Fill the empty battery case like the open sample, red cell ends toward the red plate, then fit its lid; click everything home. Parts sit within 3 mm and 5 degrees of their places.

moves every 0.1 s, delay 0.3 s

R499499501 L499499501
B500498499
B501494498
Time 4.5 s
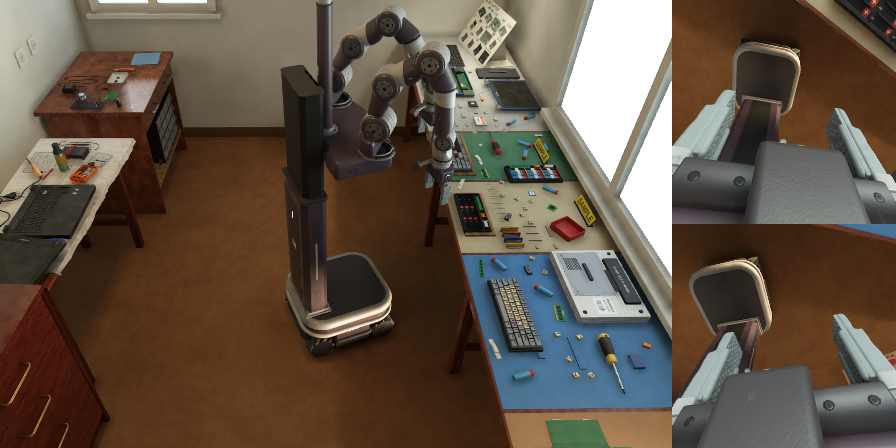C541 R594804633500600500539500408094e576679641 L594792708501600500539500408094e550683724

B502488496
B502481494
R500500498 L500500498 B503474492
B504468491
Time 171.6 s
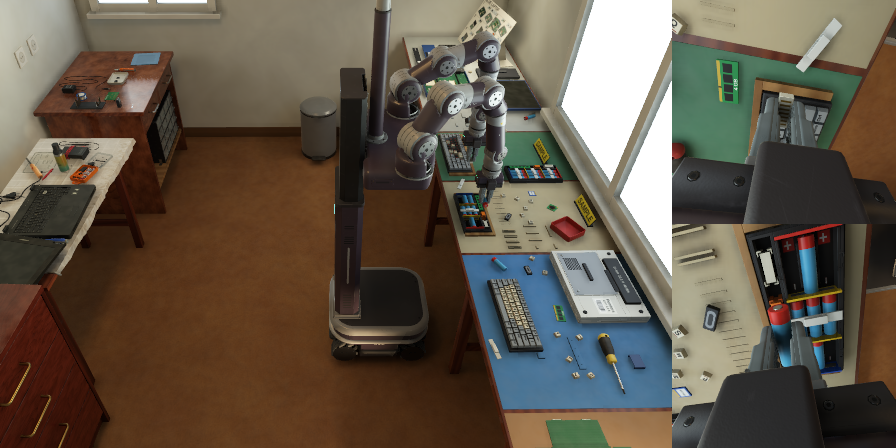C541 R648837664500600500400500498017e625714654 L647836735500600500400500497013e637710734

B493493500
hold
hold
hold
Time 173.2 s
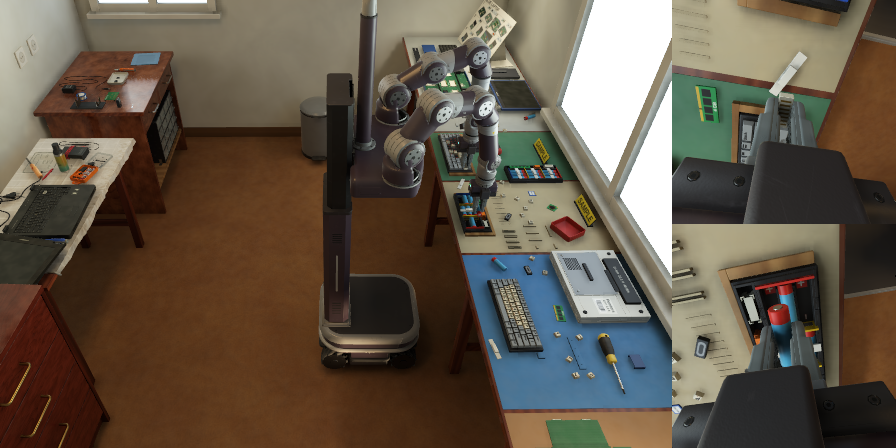C541 R643840654500600500400500497017e618718644 L643836725500600500400500498013e629711723

hold
hold
R499499499
hold
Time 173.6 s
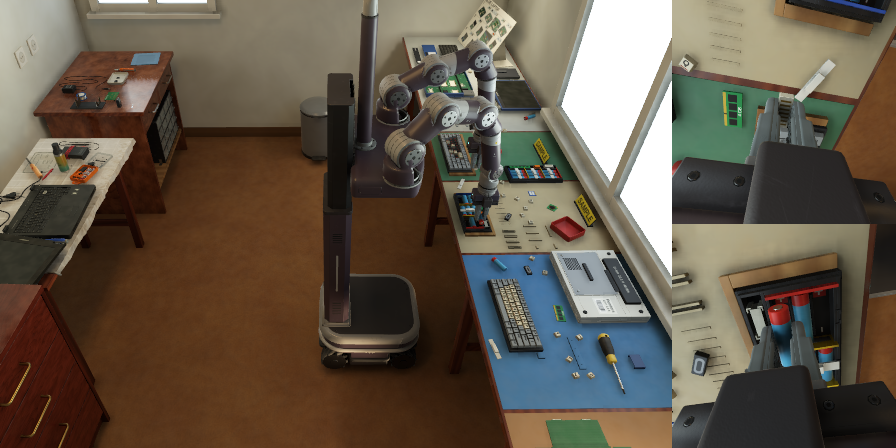C541 R646849654500600500400500497017e621727645 L651837725499600500400499497013e630713722

R499502499500499500500
R499504499
R499505499
R499505499
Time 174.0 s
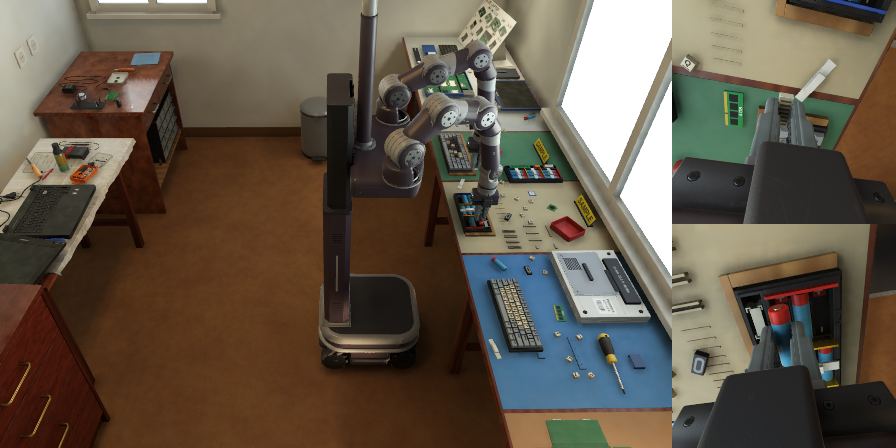C541 R646849654500600500400500497017e621727645 L651836725500600500400500497013e630713722

R499505499
R499505500
R499504500500500500510
R499502499500500500507
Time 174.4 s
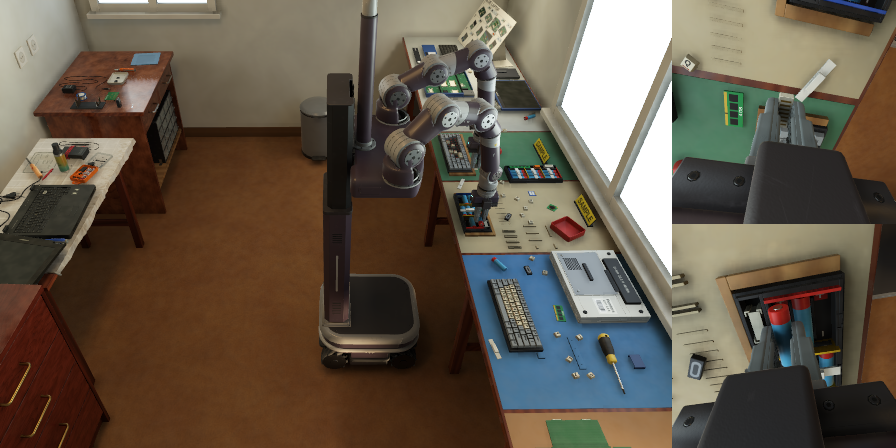C541 R646851654500600500400500496017e621729645 L651836725500600500400500497013e630713722

R499500499
hold
hold
hold
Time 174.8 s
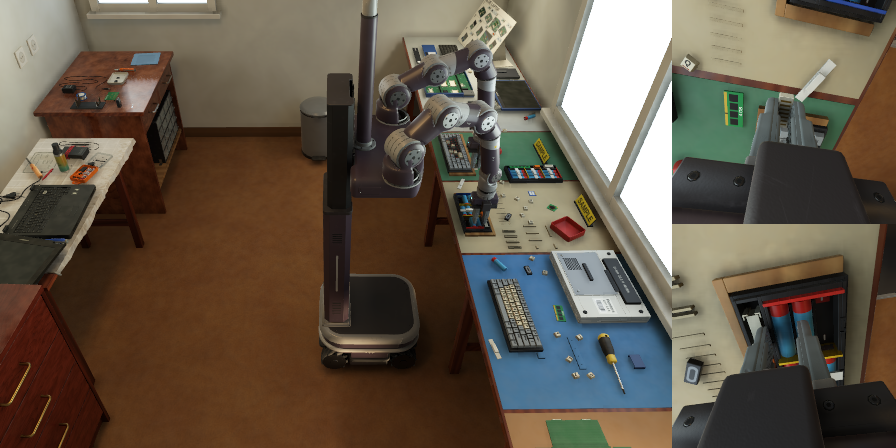C541 R646853654500600500400500496024e622731645 L651836725500600500400500497013e630713722

R499491499501500500507
R500482497 L499499498
R501471488500497500500 L499499490
R503465475500495500500 L499499478
R505471459500492500500 L500499460
